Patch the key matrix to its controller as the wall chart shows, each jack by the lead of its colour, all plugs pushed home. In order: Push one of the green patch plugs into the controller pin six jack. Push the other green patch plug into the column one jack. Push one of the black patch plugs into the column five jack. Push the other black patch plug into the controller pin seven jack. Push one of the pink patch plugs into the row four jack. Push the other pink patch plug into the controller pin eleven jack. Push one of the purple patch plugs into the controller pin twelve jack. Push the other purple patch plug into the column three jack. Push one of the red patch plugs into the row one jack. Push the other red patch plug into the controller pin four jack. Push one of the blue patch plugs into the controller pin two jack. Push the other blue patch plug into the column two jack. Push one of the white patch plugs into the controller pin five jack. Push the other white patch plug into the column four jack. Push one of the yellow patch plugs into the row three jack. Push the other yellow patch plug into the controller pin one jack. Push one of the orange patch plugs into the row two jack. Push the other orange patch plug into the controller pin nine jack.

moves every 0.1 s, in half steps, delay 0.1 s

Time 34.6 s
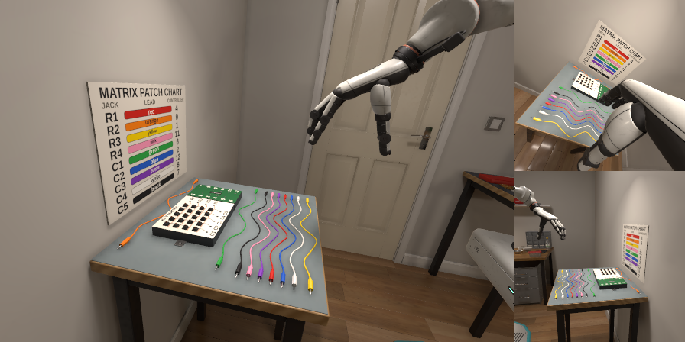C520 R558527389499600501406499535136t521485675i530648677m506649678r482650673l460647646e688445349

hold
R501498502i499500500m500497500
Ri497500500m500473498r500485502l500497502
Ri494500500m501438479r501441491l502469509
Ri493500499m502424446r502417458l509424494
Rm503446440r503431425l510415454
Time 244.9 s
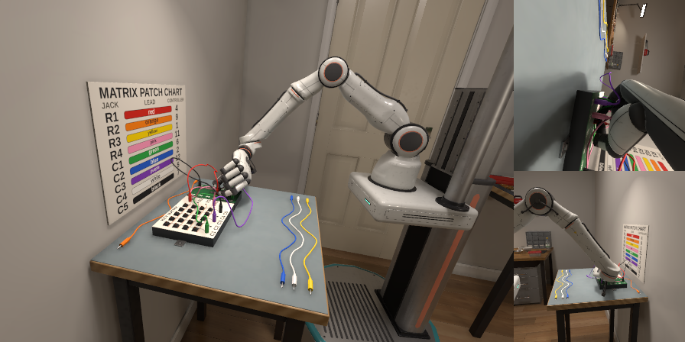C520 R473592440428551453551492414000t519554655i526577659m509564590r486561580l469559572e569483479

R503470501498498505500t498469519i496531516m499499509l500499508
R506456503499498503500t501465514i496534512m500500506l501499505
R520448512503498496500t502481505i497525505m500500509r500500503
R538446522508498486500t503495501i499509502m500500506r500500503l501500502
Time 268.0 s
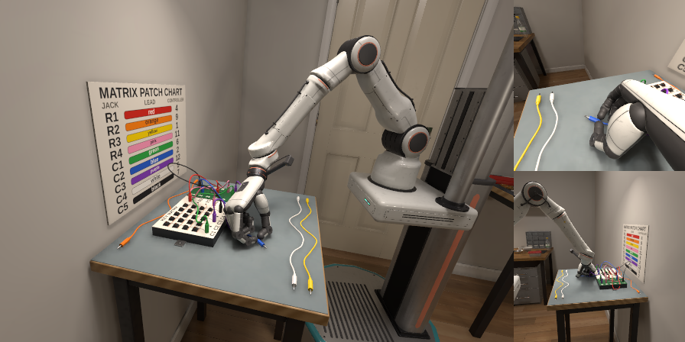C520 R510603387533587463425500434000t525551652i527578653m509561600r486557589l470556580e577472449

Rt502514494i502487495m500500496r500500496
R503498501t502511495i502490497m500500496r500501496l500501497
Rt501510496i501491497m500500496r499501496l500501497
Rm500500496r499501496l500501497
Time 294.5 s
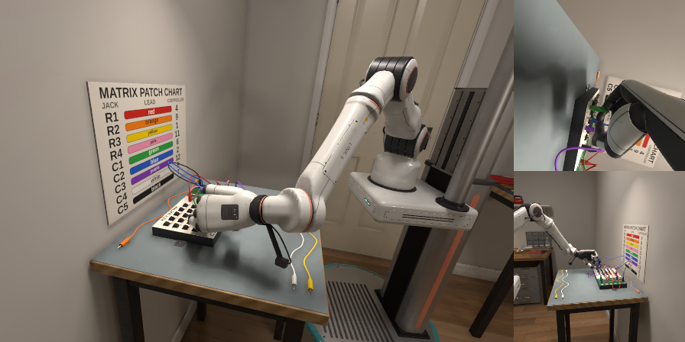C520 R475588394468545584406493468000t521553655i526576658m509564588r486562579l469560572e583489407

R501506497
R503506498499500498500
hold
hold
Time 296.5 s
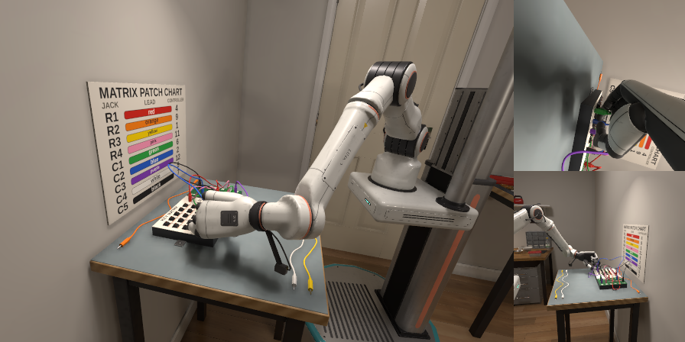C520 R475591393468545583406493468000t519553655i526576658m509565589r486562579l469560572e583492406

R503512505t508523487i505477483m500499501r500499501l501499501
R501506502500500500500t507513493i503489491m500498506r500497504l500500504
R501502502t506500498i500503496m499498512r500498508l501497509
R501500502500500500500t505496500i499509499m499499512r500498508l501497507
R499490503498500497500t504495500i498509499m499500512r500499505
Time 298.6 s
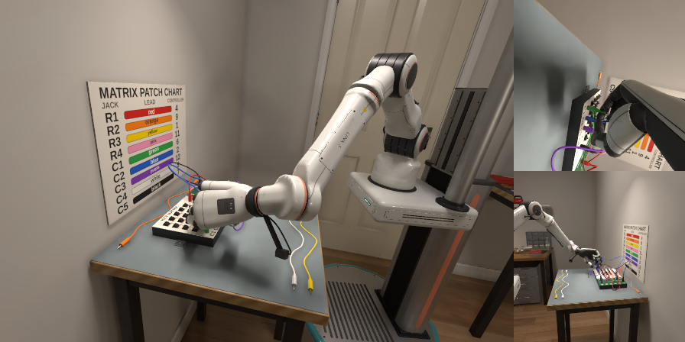C520 R475586394472550582405500468000t524553655i526577658m509562605r486557594l470556584e584487409

Rt502515494i503487492m500500497r500500497l500500498
R503498501t503523488i504480486m500499495r500500496l501500496
Rt504526485i505477483r500500496
Ri504475482m500500495r500500496l501501496
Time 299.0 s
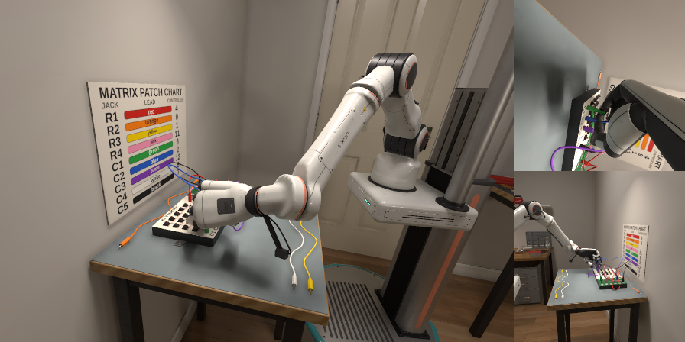C520 R475586394472550582405500468000t524554655i527576658m509561601r486557590l470556581e584487409

R503500501t503523487i504479485m500500495r500500496l501501496
R501504502t503519491i504482489r500501496
R504510503t502515493i503485491m500500496r500501496l500501497
R505516504501500497500t503518491i504483489m500500496r500501496l500501497
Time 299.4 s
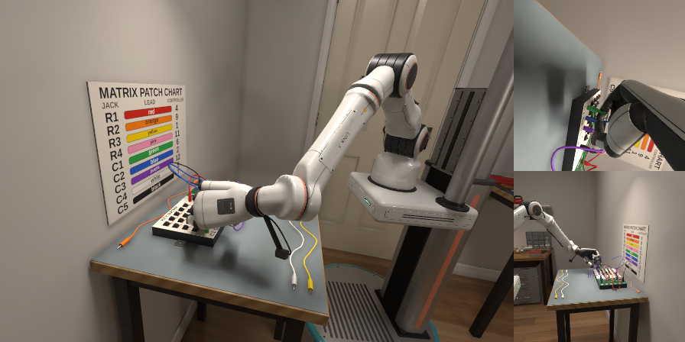C520 R475587394472550582405499468000t523554655i526576658m509561596r486558585l470557577e584487409

R505520504t504520489i504481487m500500496r499501496l500501497
R507522505501500497500t505522488i505479486m500501496r499501496l500501497
R507526505501500497500t505525486i505477484r499501497
R508528507t506525485i506475483m500502498r500502498l500501498
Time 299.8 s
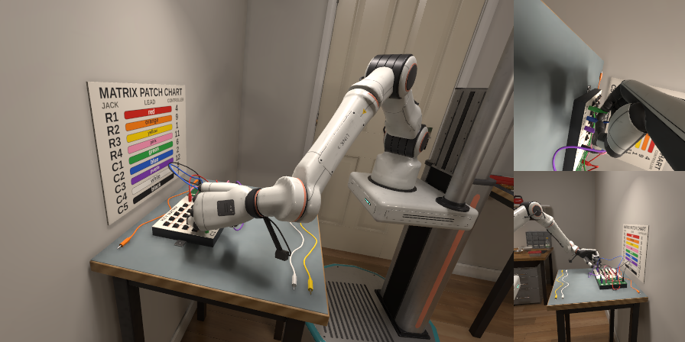C520 R475587394472549582405500468000t522555655i526576658m509562591r486558581l469558573e583488409

R508530507m500502498l500501499
Rr500502499
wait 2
R505516504t506523489i505478487m500500501r499500501l500500501
R503502501499500498500t504507505i500495504m500500503r500499502l501499502
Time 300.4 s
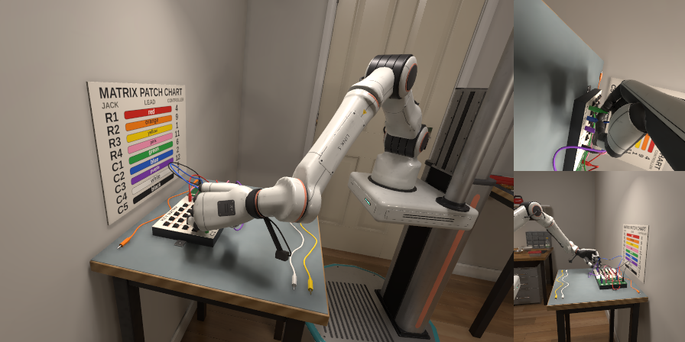C520 R475587394472549582405500468000t522555655i526576658m509564588r486561579l469560572e583487409

R503478496t497480518i496523517m500499508r500497509l501498506
R502456492497500499500t496467519i495536518m499498514r501495510l501497507
R505442481490500499500t499463514i497538512m499498512r500498510
R514436463481500495500t501482504i499518503m500500508r500500506
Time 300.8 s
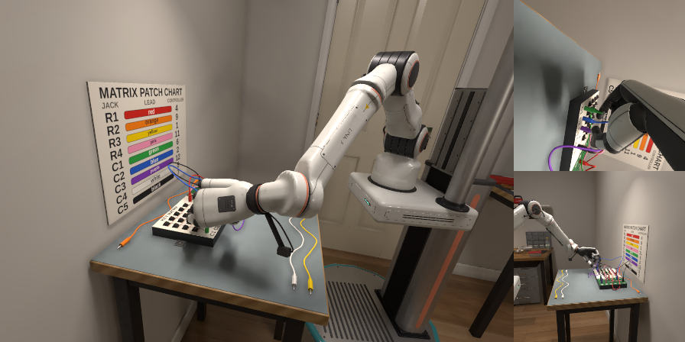C520 R475580391472553580405500468039t519525676i521609677m509562602r486556590l469556579e586483411

R523434443469500490500i500504501m500500503r500500502l500500502
R526432433461500487500i500498500r500501502l500500502
R530430440461494487500l500500502
R534430458467484491500l501500502
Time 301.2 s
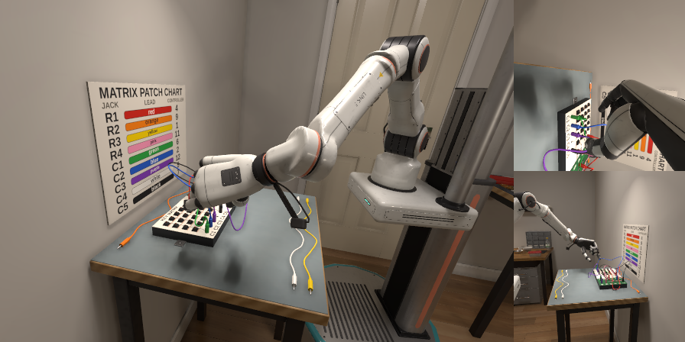C520 R481567377476573564406499466046t521520676i521613678m509562605r486557594l469556582e594472416

R539434492483472503500l501500502
R540444523500462512500t500500501
R540456539506456515500l500499502
R539466545507458517500
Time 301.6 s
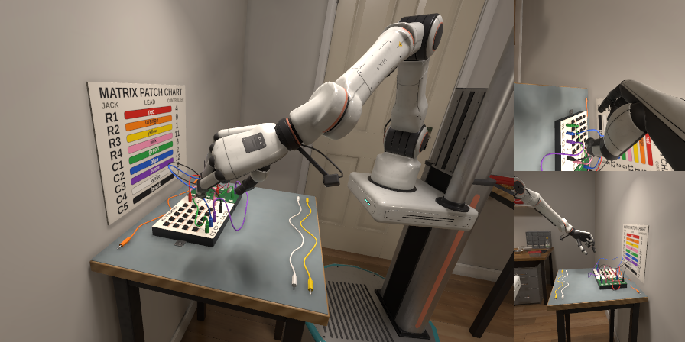C520 R487556377459575553417493445046t521520676i522613678m509562605r486557594l470556584e607456430

R533476543506462515500
R528482537504466511500
R524486535503468510500
R522488531502472508500
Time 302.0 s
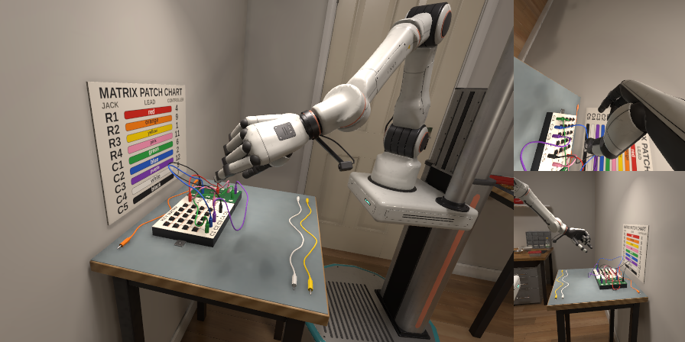C520 R493550384437566540438487423045t521520677i522613678m509562605r486557594l470555585e618449443

R518490529501476506500
R517490527500478504500
R516492525499480503500
R514492524499480503500
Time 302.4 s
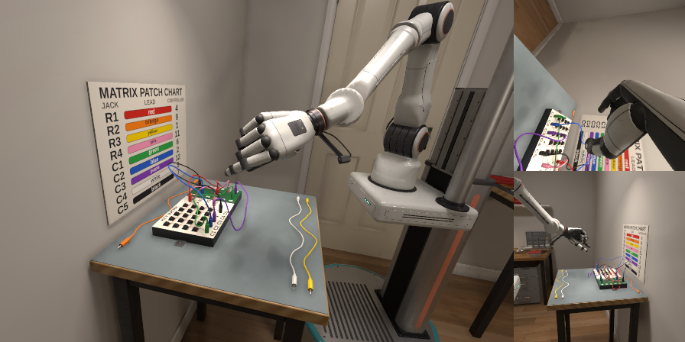C520 R496547389427563528454485412045t521520677i522613678m509562605r486557594l470555585e624446450

R513492523499482503500
R513492523499484503500
R512492521499482503500
R510494522498482501500
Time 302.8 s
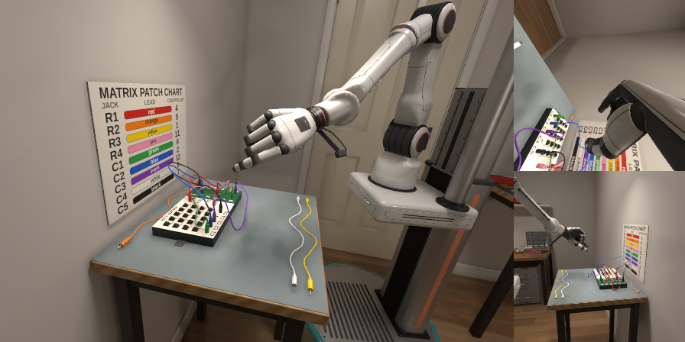C520 R499546393422561517467484407045t521520677i522613678m509562605r486557594l470555585e629445455

R511492524497482502500
R514492524497480502500
R515492526497478499500
R516494528497478499500
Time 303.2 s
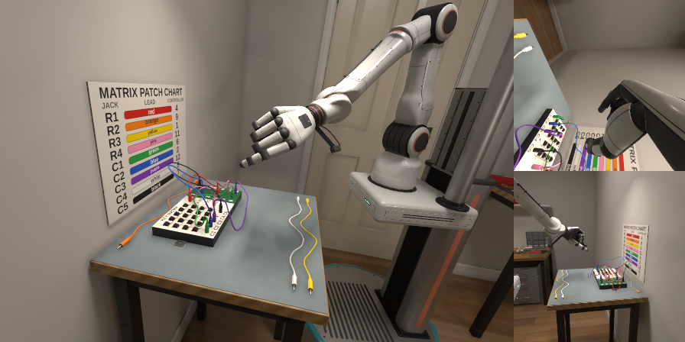C520 R502544397420560503482482403045t521520677i522613678m509562605r486557594l470555585e632445458

R520494532496472497500
R524494539495466496500
R530496550493462492500
R535500558492456486500
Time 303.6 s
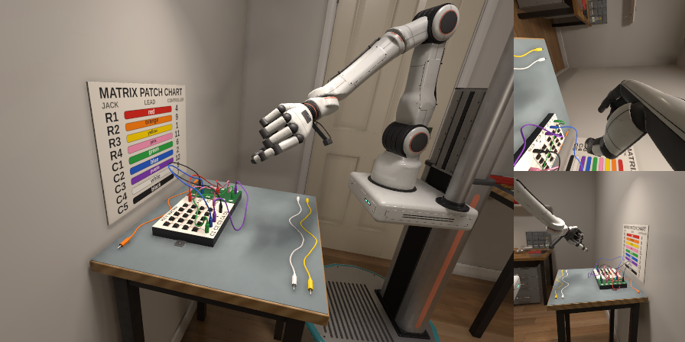C520 R507543403422561483505479402045t521520677i521613678m509562605r486557594l470555585e632445460

R538506568494450481500
R542514575497446474500
R547524579502444467500
R548532578511446462500
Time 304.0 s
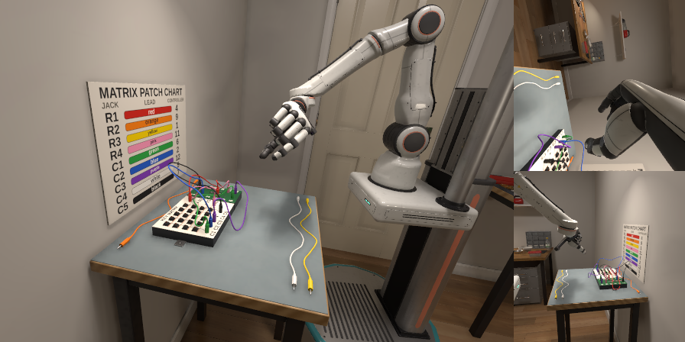C520 R520547419449572453541472413045t521520677i521613678m509562605r486557594l470555585e618447464

R547540577520446461500
R546546570528446464500
R544550562536448466500
R540550551542452472500
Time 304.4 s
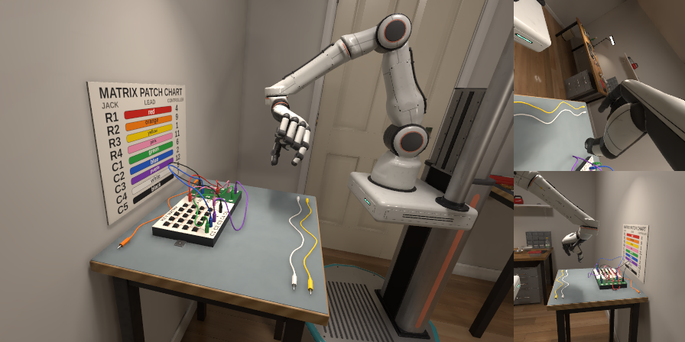C520 R533558435490590457565473429045t521520677i521613678m509562605r486557594l470555585e600454468

R536550544546454476500
R534550541548456480500
R531552535550460483500
R532554533553462484500
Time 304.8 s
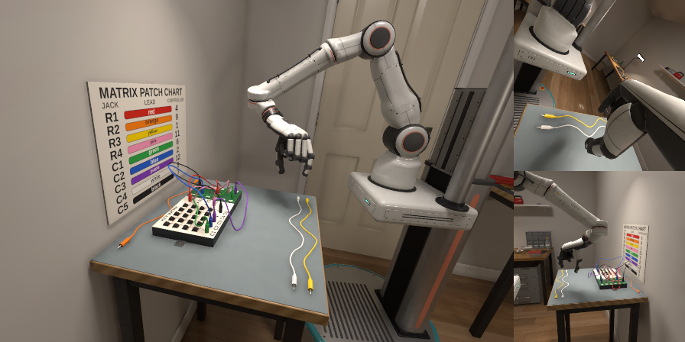C520 R542570447515599492582483445045t521520677i521613678m509562605r486557594l470555585e590459462

R532556528550462483500
R531560526549464484500
R527564524545470486500
R523566517536476491500
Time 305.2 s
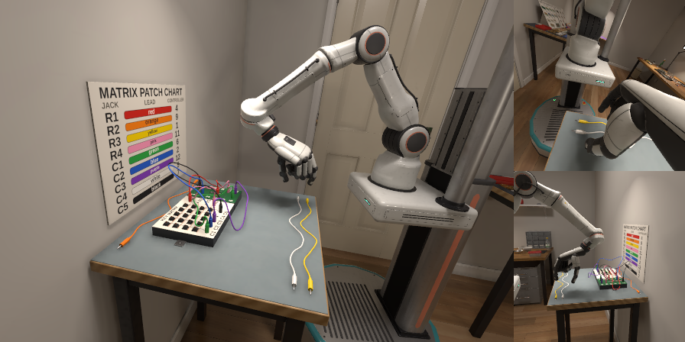C520 R548581455523593529591489460045t521520677i521613678m509562605r486557594l470555585e581467453

R517560509523482496500
R509546504511490499500
R505528502
R503510501500498500500
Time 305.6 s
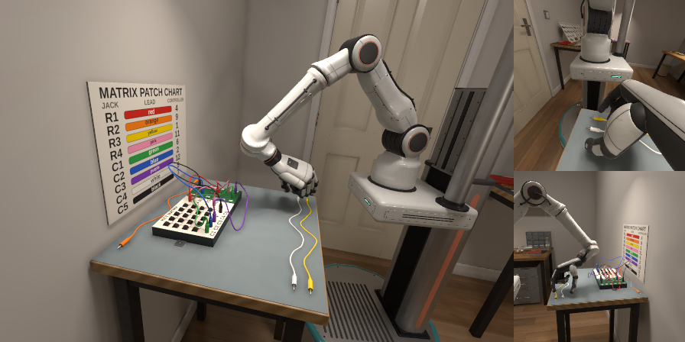C520 R550593458523586545595491469045t521520677i521613678m509562605r486557594l470555585e576472448

hold
R502500499498500501500
hold
hold
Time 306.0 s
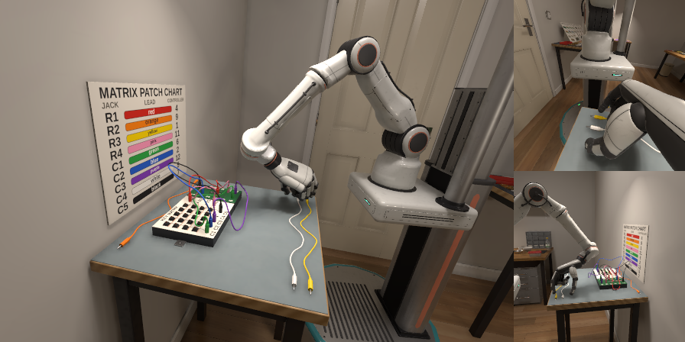C520 R550594458523586545595491469045t521520677i521613678m509562605r486557594l470555585e576473448

hold
R503504501t501500499i500498496
R504510503t501505492i500492485
R506516503t502510484i502489480
R505518502t500508484i502490485
